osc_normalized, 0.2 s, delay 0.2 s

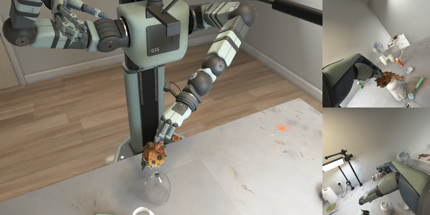R 465 -326 572, 63 69 -35, 76 -65 8, 81, tips 13 -10 103, 18 89 104, 3 90 105, -11 90 102. L 561 -223 259, 15 -57 -81, -58 61 -54, 0, tips 12 -36 106, 14 -44 106, 5 -37 59, -8 -34 52. Camera 1045 -434 804, -70 32 -63, 42 91 -1

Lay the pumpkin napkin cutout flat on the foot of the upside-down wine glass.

[0.000, 0.000, 0.000, 0.000, 0.000, 0.000, -1.00, 0.000, 0.000, 0.000, 0.000, 0.000, 0.000, 0.000, 0.000, 0.000, 0.000, 0.000, 0.000, -0.015, 0.079, -0.077, -0.193, -0.020, 0.002, 1.00, 0.000, 0.000, 0.000, 0.000, 0.000, 0.000, 0.000, 0.000, 0.000, 0.000, 0.000, 0.000]
